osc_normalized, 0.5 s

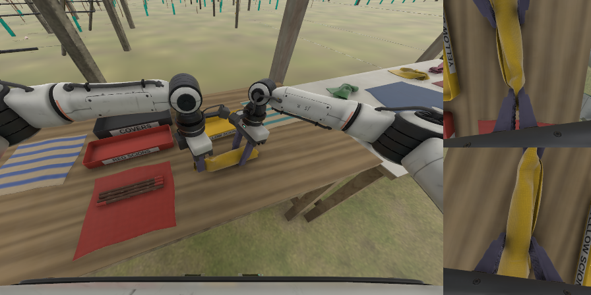R 497 -63 16, -10 18 -98, 88 48 0, 47. L 424 72 60, 0 0 -100, -88 -48 0, 7. Base. Head 0 49. Camera 148 0 469, 66 0 -75, 0 -100 0

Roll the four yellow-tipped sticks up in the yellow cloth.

[-0.007, -0.007, -0.001, 0.000, 0.000, 0.000, 0.46, 0.000, 0.000, 0.000, 0.000, 0.000, 0.000, 0.94, 0.000, 0.000, 0.000, 0.000, 0.000]
